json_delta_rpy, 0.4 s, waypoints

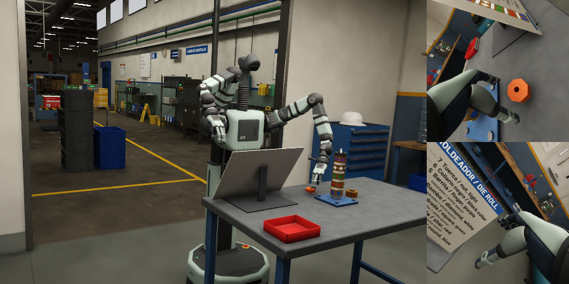R 385 -351 295, 0 0 -100, 100 0 0, 81, tips 13 -10 103, 18 89 104, 3 90 105, -11 90 102. L 475 206 53, 0 0 -100, -50 87 0, 78, tips 13 7 104, 20 -82 106, 5 -86 105, -9 -34 55. Base. Camera 1774 -1181 546, -85 50 -16, 49 87 5

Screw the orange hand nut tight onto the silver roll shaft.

{"right": {"position": {"x": 0.0, "y": 0.6, "z": 0.2}}, "left": {"position": {"x": -2.5, "y": -1.0, "z": -7.1}, "rotation": {"roll": -0.1, "pitch": 0.0, "yaw": 0.1}, "thumb": {"thumb_x": 0.0, "thumb_y": 0.9, "thumb_z": 0.1}, "index": {"index_x": 0.3, "index_y": -3.3, "index_z": -2.0}, "middle": {"middle_x": -0.1, "middle_y": 0.7, "middle_z": -0.2}, "ring": {"ring_x": 0.8, "ring_y": -0.8, "ring_z": -0.4}}, "base": {"forward": 0.4, "left": 0.0, "turn_left": 0.0}}
